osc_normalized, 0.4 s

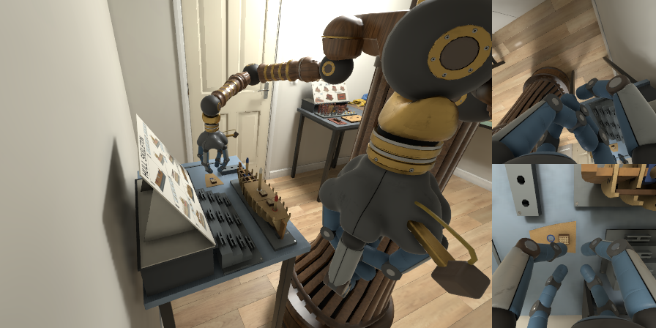R 566 -366 104, -1 1 -100, 70 71 0, 39, tips 0 -29 179, 29 0 179, 0 29 179, -29 0 179. L 581 411 357, -1 0 -100, 94 35 -1, 6, tips 0 18 169, -25 0 113, -1 -7 177, 15 0 151. Base. Camera 812 545 645, -36 -80 -49, -92 39 4

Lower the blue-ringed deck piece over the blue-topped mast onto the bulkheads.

[-0.014, -0.132, -0.304, 0.000, 0.000, 0.000, 0.61, 0.000, 0.000, 0.000, 0.000, 0.000, 0.000, 0.000, 0.000, 0.000, 0.000, 0.000, 0.000, 0.000, -0.002, 0.001, 0.000, 0.000, 0.000, 0.94, 0.000, 0.001, -0.004, 0.000, 0.000, 0.000, 0.000, 0.000, 0.000, 0.000, 0.000, 0.000, 0.000, 0.000, 0.000]
